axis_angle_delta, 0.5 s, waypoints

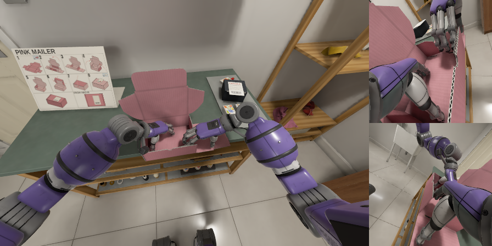R 418 -109 796, 2 24 -97, 7 97 24, 96, tips 15 -13 123, 20 103 125, 4 107 126, -13 107 121. L 479 41 765, 3 -2 -100, -63 78 -3, 96, tips 15 12 122, 21 -106 124, 4 -108 125, -12 -107 122. Base. Head -9 52. Camera 171 -11 1268, 61 -9 -78, -15 -99 0

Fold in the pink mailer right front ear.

right position: 0.1 -0.1 -0.1; rotation: 0.83 0.28 0.48 0.2; thumb: 0.0 0.0 0.1; index: 0.2 0.7 -0.2; middle: 0.0 0.0 0.0; ring: 0.0 0.0 0.0
left position: -0.2 0.1 -1.3; rotation: 0.57 0.82 0.00 1.9; gripper: 8.9; thumb: 0.1 -0.4 0.1; index: 0.0 -0.1 0.0; middle: 0.0 0.3 0.1; ring: -0.1 0.0 0.0
base: 0.0 0.0 0.0
